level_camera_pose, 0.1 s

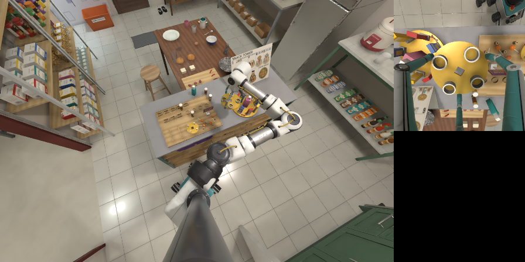R 260 858 596, 2 100 1, -99 2 13, 145, tips 0 -79 200, 68 40 200, -68 40 200. Base. Head -50 68. Camera 1043, 0 93 37, 100 0 0
R565715399502600501401502513145t500500500i500500500m500500500 B500500500 E500500

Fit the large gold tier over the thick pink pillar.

R582712405502600500402502519130t500510502i485491502m515492502
